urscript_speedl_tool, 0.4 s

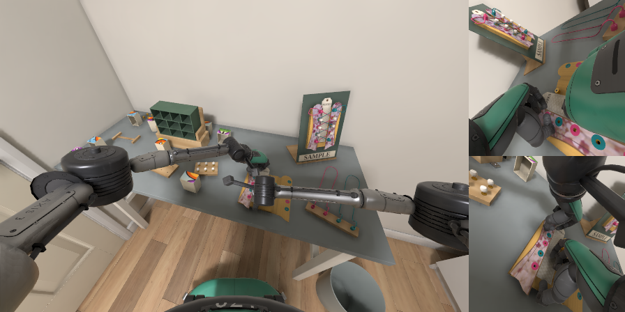R 87 535 299, -3 100 -6, 32 7 95, 32, tips 15 15 108, 16 80 108, 6 43 74, -10 40 66, -21 39 59. L 101 533 420, 3 100 6, -87 5 -49, 4, tips 18 -34 103, 18 -61 107, 7 -44 74, -10 -40 66, -21 -39 60. Base. Head 0 41. Camera 539, 0 72 70, 100 0 0

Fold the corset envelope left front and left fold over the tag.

speedl(in_tool([0.000, 0.000, 0.000, 0.00, 0.00, 0.00]), a=5) # right
rq_move(156) # right
set_thumb([0.000, -0.003, -0.002]) # right
set_index([-0.001, -0.002, 0.000]) # right
set_middle([0.000, 0.000, 0.000]) # right
set_ring([0.000, 0.000, 0.000]) # right
set_little([0.000, 0.000, 0.000]) # right
speedl(in_tool([0.000, 0.000, 0.000, 0.00, 0.00, 0.00]), a=5) # left
rq_move(255) # left
set_thumb([0.002, -0.022, -0.009]) # left
set_index([0.003, 0.019, -0.011]) # left
set_middle([0.000, 0.000, -0.014]) # left
set_ring([0.000, -0.001, -0.012]) # left
set_little([0.002, -0.003, -0.012]) # left
set_base([0.000, 0.000, 0.000])
set_head([0.00, 0.00])
